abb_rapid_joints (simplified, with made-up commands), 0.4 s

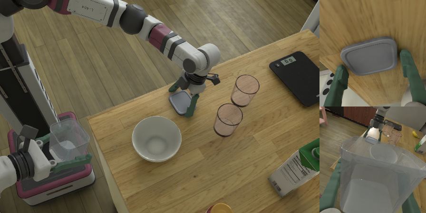R joints 61 -11 35 -112 84 -86, 469 195 191, -27 87 -41, 95 30 1, 89. L joints 16 62 59 76 -95 -106, 350 562 16, 2 -29 -96, 100 9 0, 100. Torso joints 841. Camera 836 235 888, -48 24 -84, 38 92 5
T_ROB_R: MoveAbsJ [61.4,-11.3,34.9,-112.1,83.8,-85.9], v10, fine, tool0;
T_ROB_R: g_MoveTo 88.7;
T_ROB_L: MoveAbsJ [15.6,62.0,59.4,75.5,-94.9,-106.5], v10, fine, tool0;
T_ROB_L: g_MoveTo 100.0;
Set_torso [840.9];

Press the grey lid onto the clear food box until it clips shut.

T_ROB_R: g_MoveTo 66.0;
T_ROB_L: MoveAbsJ [15.7,62.0,59.3,75.3,-94.8,-106.5], v10, fine, tool0;
T_ROB_L: g_MoveTo 76.7;
